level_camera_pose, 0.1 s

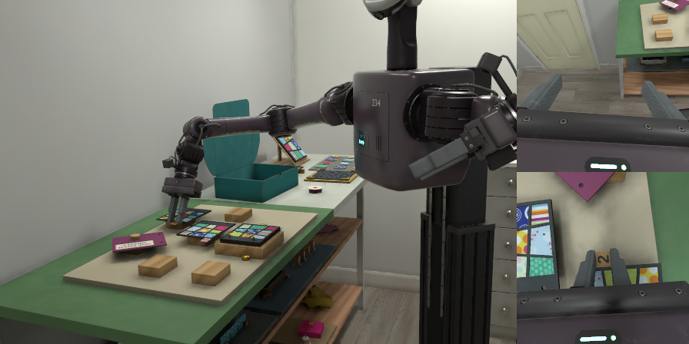R -264 438 1483, -22 86 -45, -89 0 45, 19. L 226 159 728, -85 49 19, 35 23 91, 110. Base. Camera 491, -1 20 98, 100 5 0
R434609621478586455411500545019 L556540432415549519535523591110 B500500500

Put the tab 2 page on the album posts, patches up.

R434607620478586455411500545000 L556540432415549519534524591110
